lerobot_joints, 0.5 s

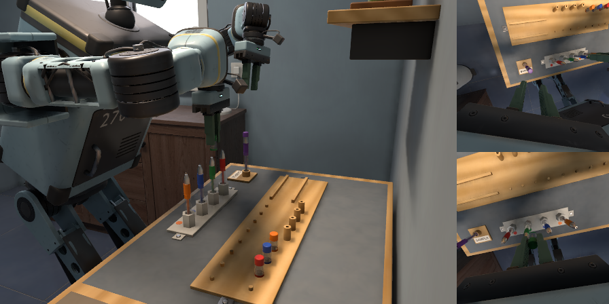R joints 119 13 -83 115 -86 97 -77, 361 6 185, 0 -1 -100, 0 -100 1, 17. L joints 150 73 -97 129 119 -89 35, 360 272 283, 0 -25 -97, -39 -89 23, 26. Torso joints 387. Base. Camera 742 -757 414, -39 87 -30, 92 40 -2
{"right_j1.pos": 118.9, "right_j2.pos": 12.7, "right_j3.pos": -82.7, "right_j4.pos": 115.2, "right_j5.pos": -86.4, "right_j6.pos": 97.1, "right_j7.pos": -77.0, "right_grip.pos": 16, "left_j1.pos": 149.8, "left_j2.pos": 73.1, "left_j3.pos": -97.4, "left_j4.pos": 129.2, "left_j5.pos": 119.1, "left_j6.pos": -89.4, "left_j7.pos": 35.3, "left_grip.pos": 24, "t1.pos": 387.0, "forward.pos": 0.0, "left.pos": 0.0, "turn_left.pos": 0.0}

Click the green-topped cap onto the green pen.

{"right_j1.pos": 117.2, "right_j2.pos": 8.6, "right_j3.pos": -84.6, "right_j4.pos": 114.9, "right_j5.pos": -88.8, "right_j6.pos": 95.5, "right_j7.pos": -73.5, "right_grip.pos": 0, "left_j1.pos": 149.8, "left_j2.pos": 73.1, "left_j3.pos": -97.4, "left_j4.pos": 129.2, "left_j5.pos": 119.1, "left_j6.pos": -89.4, "left_j7.pos": 35.3, "left_grip.pos": 24, "t1.pos": 386.7, "forward.pos": 0.0, "left.pos": 0.0, "turn_left.pos": 0.0}
